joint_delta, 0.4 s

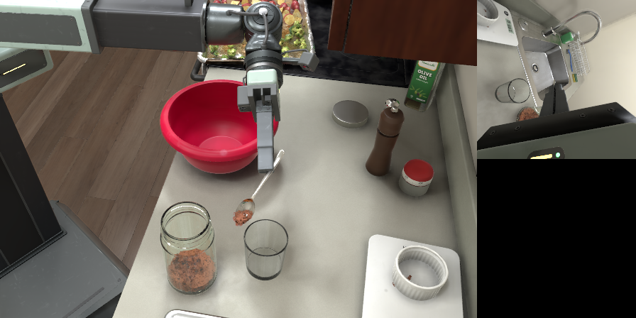R joints -39 171 -64 -85 5, 749 271 244, 63 -64 -44, 21 -40 89, 1. Torso joints 772. Camera 1102 -145 821, -49 49 -72, 71 70 0

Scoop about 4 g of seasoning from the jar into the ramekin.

R512533569672386499
